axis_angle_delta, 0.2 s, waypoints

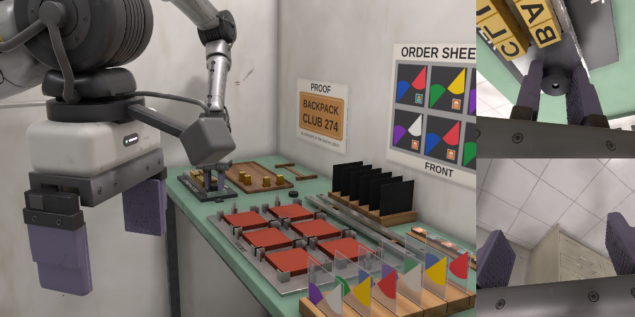R 410 -485 1170, 0 0 -100, 0 -100 0, 94. L 118 392 922, 0 0 -100, 99 16 0, 27. Base. Camera 626 -766 1326, -34 91 -25, 94 35 -2

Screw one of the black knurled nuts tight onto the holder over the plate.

right position: 0.0 0.0 0.0
left position: 0.0 0.0 0.0; rotation: 0.00 0.00 -1.00 27.5; gripper: 0.0
base: 0.0 0.0 0.0
